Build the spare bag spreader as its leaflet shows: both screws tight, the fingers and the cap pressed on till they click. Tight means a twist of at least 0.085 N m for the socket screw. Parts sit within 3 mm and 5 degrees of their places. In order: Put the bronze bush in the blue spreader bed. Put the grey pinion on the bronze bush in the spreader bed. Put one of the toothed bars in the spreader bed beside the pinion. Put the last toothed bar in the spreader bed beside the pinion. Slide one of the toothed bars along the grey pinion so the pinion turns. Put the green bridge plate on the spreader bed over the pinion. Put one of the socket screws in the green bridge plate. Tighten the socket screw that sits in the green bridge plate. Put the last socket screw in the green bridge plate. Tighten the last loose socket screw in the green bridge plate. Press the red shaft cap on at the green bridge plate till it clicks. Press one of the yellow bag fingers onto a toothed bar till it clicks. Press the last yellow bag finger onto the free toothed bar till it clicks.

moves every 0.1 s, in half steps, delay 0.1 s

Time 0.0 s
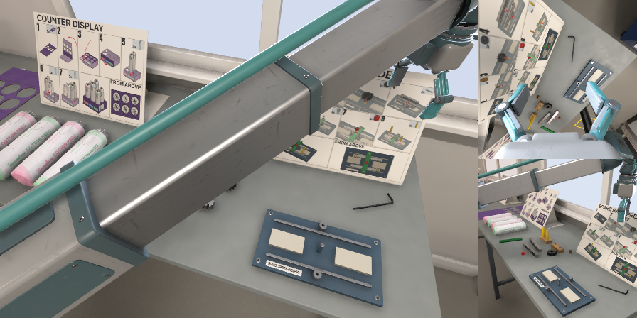C549 R588581363501600502523501403096e567531349

hold
B500503500
B500511500
B500522500
B501533500
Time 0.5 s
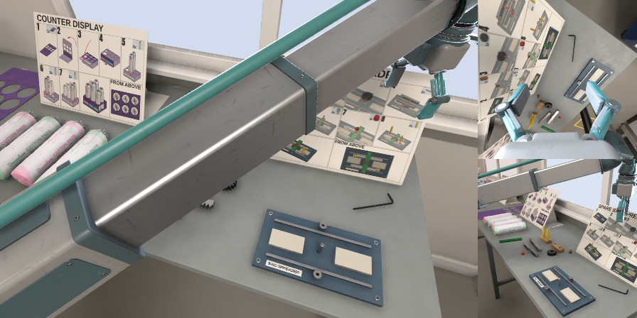C549 R584582364501600502523501403096e563531351

B501543499
B501551499
B501558499
B501563499
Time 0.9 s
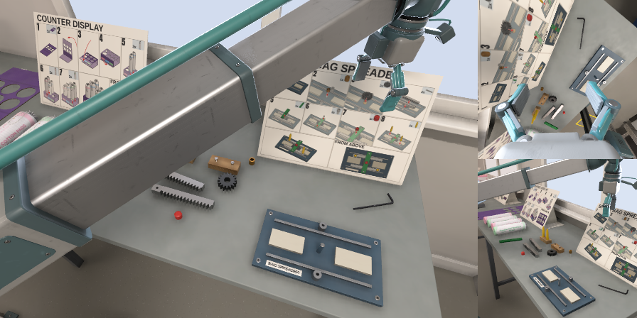C549 R564581370501600502523501403096e543531356

B501567499
B501569499
B501569500
B501567500
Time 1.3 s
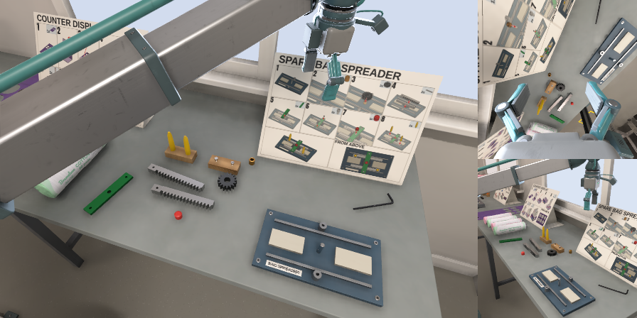C549 R537581378501600502523501403096e516531364

B500563499
B500557499
B501550499
B501541500
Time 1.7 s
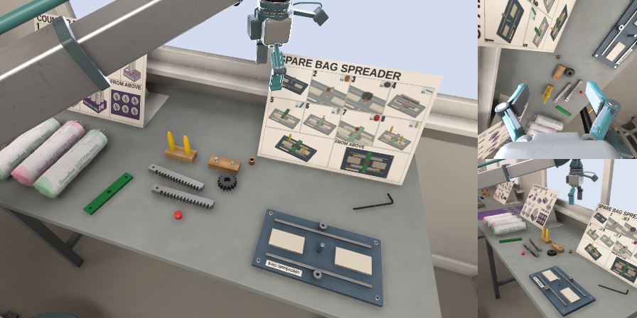C549 R513581385501600502523501403096e492531371

B500532500
B500521500
B500510499
hold
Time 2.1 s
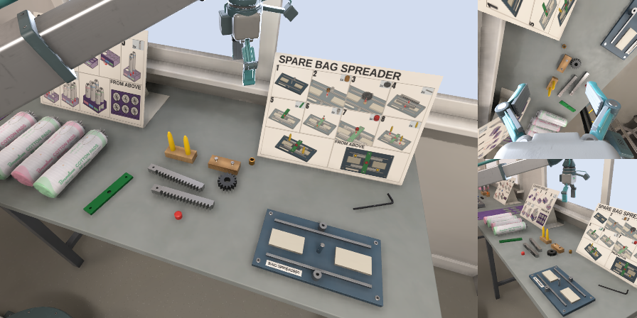C549 R503581388501600501523501403096e483531374

hold
hold
hold
hold
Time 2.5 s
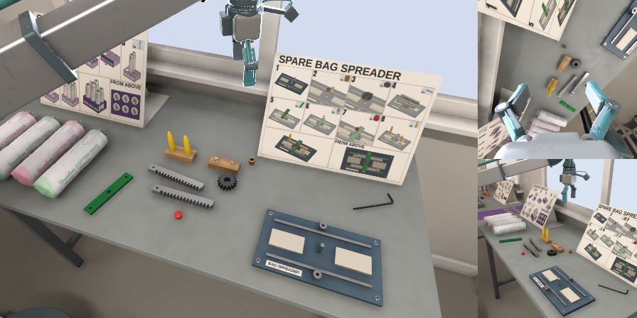C549 R504581387501600502523501403096e483531374

hold
R500516500500518500500
R501536498500540500495
R503562497499570502500
R505580497499594502491
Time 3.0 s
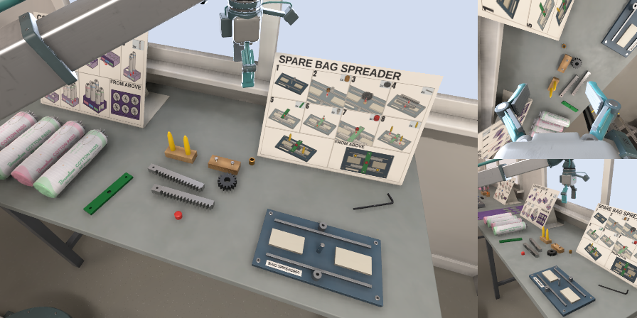C549 R504584387501600501511501401094e483535374

R505590497500610503500
R505590497500618503496
R504586495500620503500
R504580495499622502497
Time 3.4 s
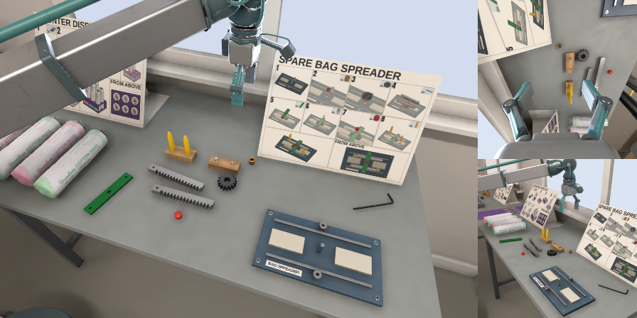C549 R505598387500600501454501411083e484547373

R504572495499622502500
R505566497500624500496
R507560495500624500500
R507554495500624500496
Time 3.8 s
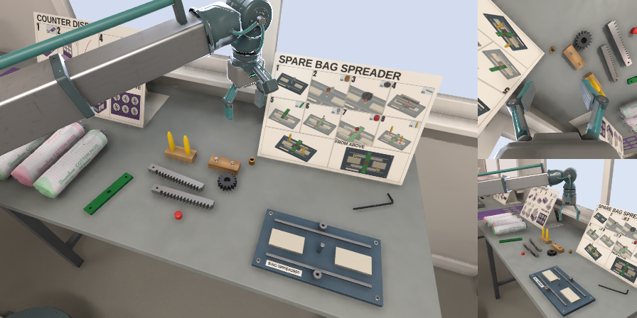C549 R506609386500600500409500458076e485557373

R507546495500622500500
R505540497500622500496
R504534495500624500500
R504526495502624501496
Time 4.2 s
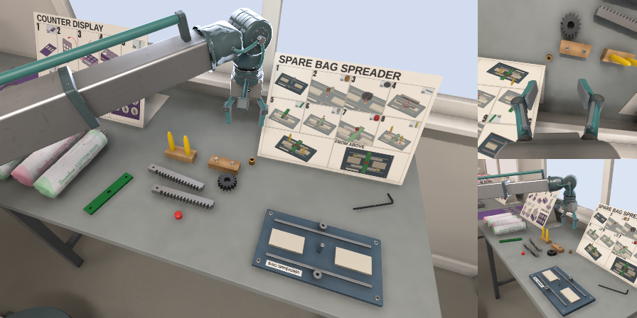C549 R507617386500600500403500524069e486563372

R505518494502624501500
R507512495502624501496
R507508495499624502500
R505504497499622502497
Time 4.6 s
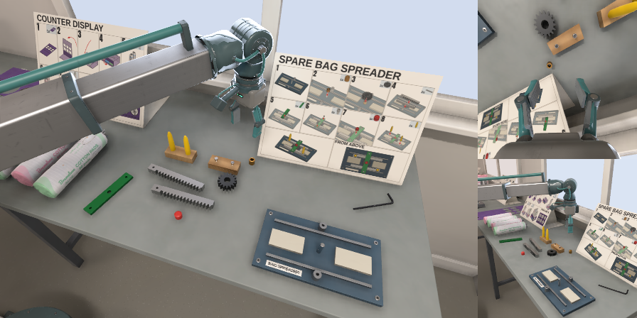C549 R507620385500600501439499579061e486565371

R505502497499622504500
R504502495499622504496
R505500497499624507500
R505500497501624508496
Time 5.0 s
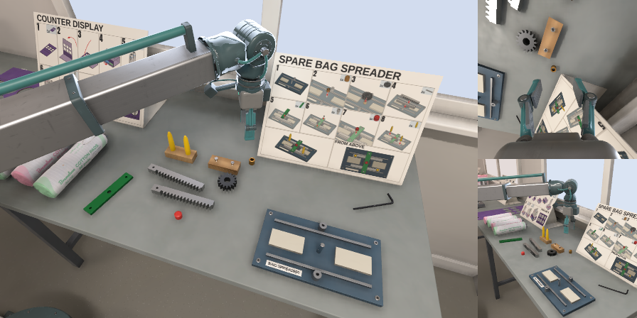C549 R508620384498600501501499600054e488566371

R505500497505624512500
R504500495508622515497
R504500498513622516500
R504500498515620516496
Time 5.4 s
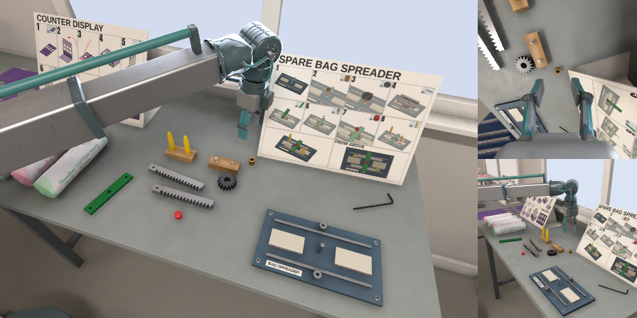C549 R509620384494600506563499578048e491566367

R506500500524620515500
R507500498531618513497
R506498500539616510500
R507498501546614505496
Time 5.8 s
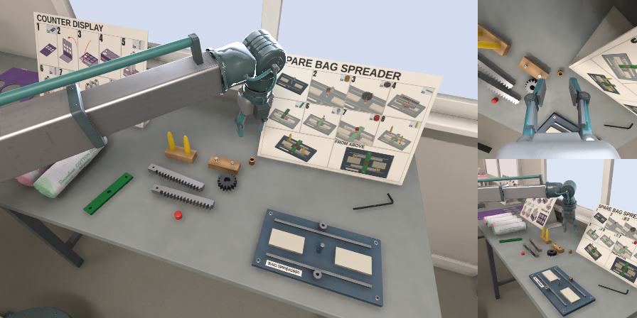C549 R510620384495597523597499523041e490567358

R508502499551612496500
R508510499552610489497
R510536498551606480500
R511562496545600475500
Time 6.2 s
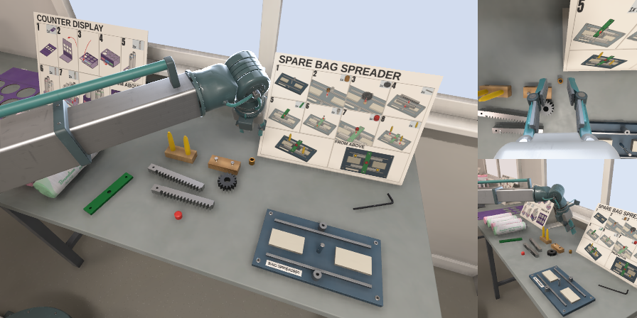C549 R511621384518588544593499463034e476574347

R508586497534576479500
R504592498521550484500
R501576498511526491500
R501556498
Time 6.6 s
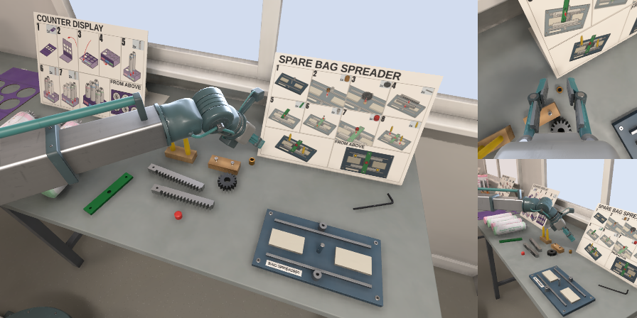C549 R513634383545577546571501429034e464591346

R500532500
R500518500
hold
hold
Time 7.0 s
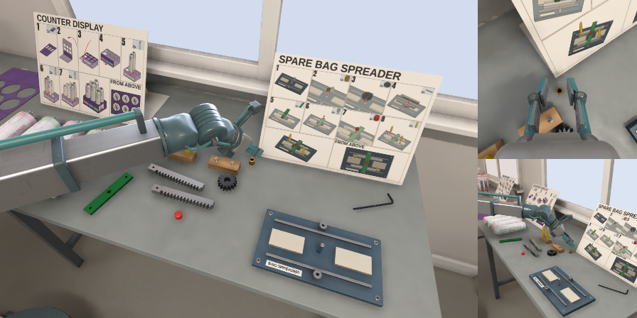C549 R513639383548576545569500427034e464595346

hold
hold
hold
R500520494
R499540492
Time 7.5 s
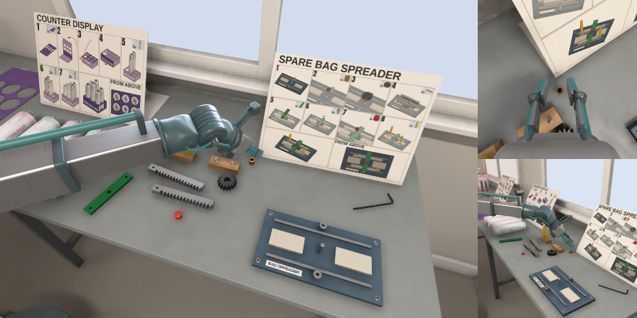C549 R513640383548576545569500427034e464595346

R498552490
R500550494
R500536497
R500524500
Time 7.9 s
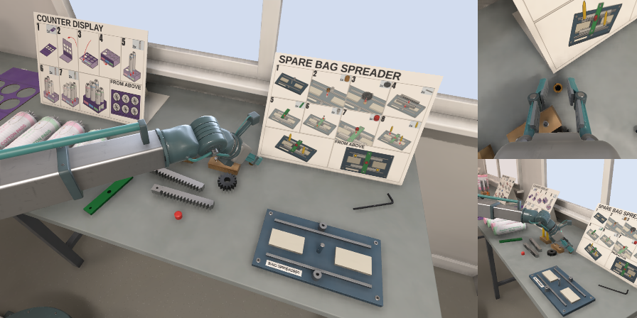C549 R512648382547576545569500427034e463602345

R500512500
hold
hold
R500500500500500500474
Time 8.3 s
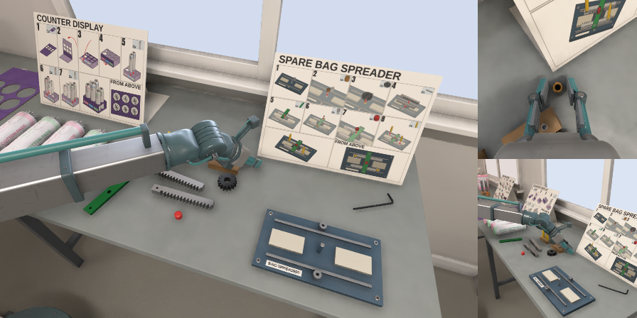C549 R512649382548576545569500427034e463603345

hold
hold
hold
hold
hold
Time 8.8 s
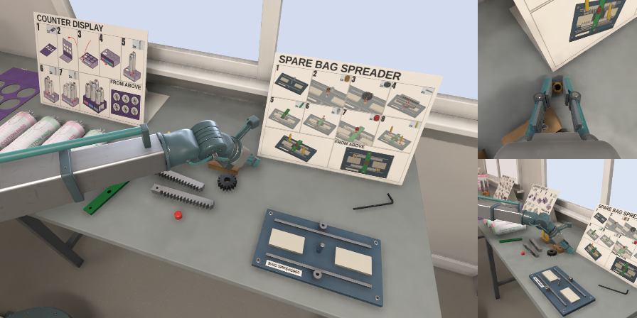C549 R512649382548576545569500427016e463603345

hold
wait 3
R500480500
R501456496
R507422485
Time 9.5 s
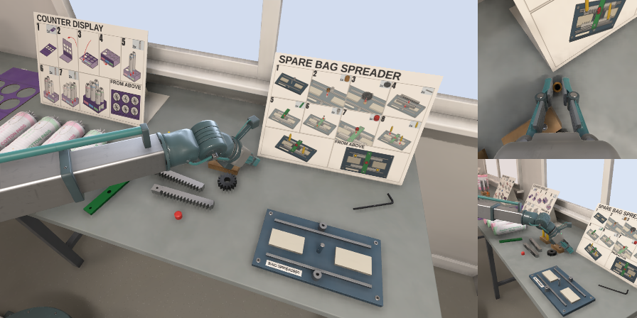C549 R512648382548576545569500427016e463601345

R516398469500502500500
R531396442500506500500
R543408419500508500500
R557436396500510500500
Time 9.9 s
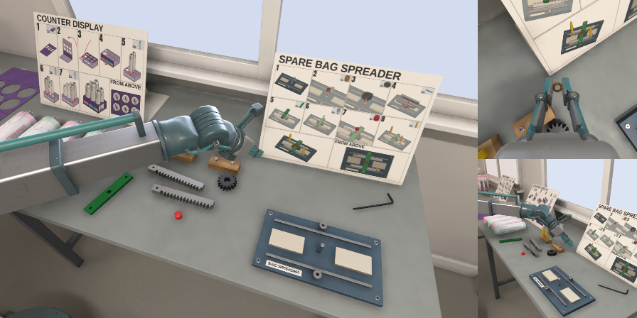C549 R515633376548576544567500426016e466588339

R564462381500510500500
R570480375500510500500
R571492371500510500500
R571498371498512499500
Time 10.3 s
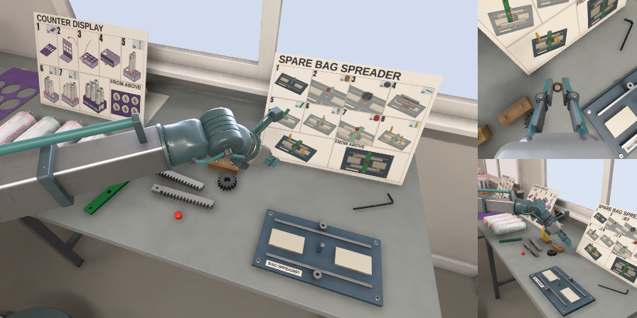C549 R525627358550576542564500423016e474584324

R569500370498512499500
R569500370498512499500
R570502368500512500500
R570506368500512500500
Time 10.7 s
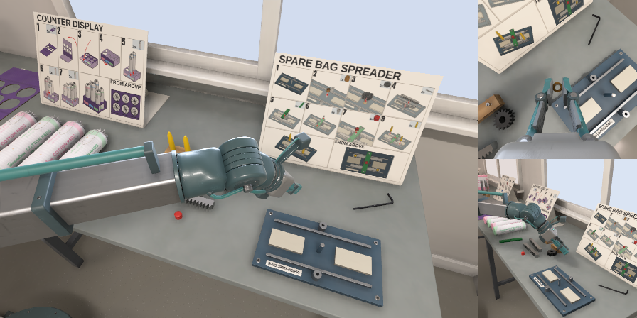C549 R536627338553576538559500419016e483584308

R569512373500512500500
R561526389500510500500
R550538408500508500500
R532542441
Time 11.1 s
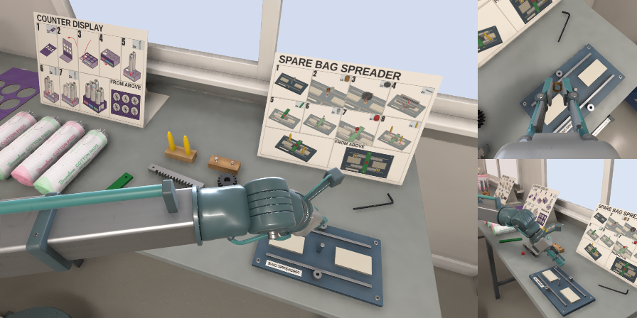C549 R547629318555576535554500416016e491587293

R517536467
R506524487
R501516496
hold
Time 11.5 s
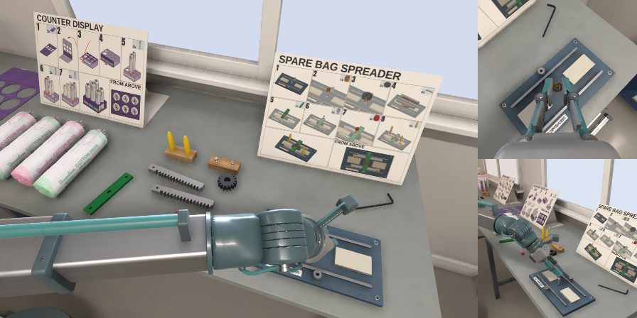C549 R550634313556576534552500415016e493591290

hold
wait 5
R500502503
R500506506
hold
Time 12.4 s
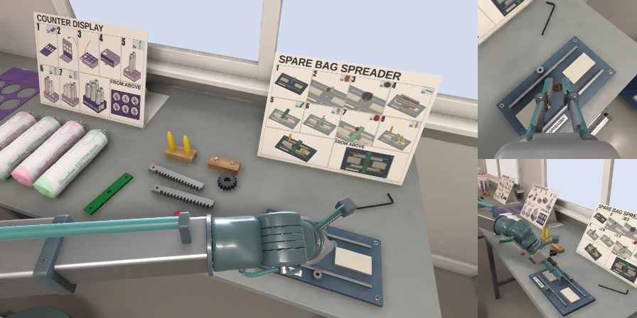C549 R549635313556576534552500415016e493591290

R500506503
R500506503
R500508500
R500512500
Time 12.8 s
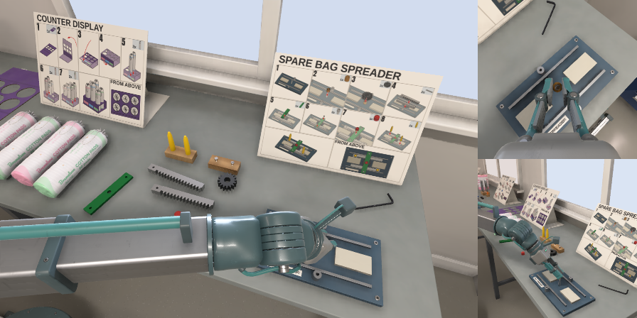C549 R550636313556576534552500415016e493592291

R500516500
R500524500
R500532500
R500536500
